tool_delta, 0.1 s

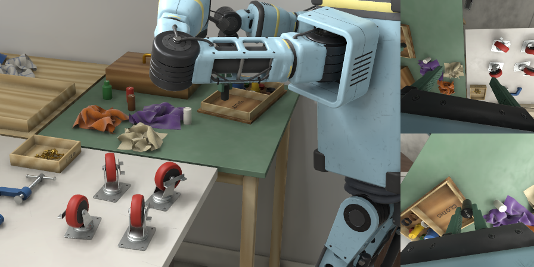R 82 773 1900, -1 100 0, -76 -1 -66, 23. L -36 594 1597, -12 99 8, -51 1 -86, 110. Base. Camera 1748, 0 44 90, 100 -1 0

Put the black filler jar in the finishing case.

R492454500500500505492 L500500500 B500500500
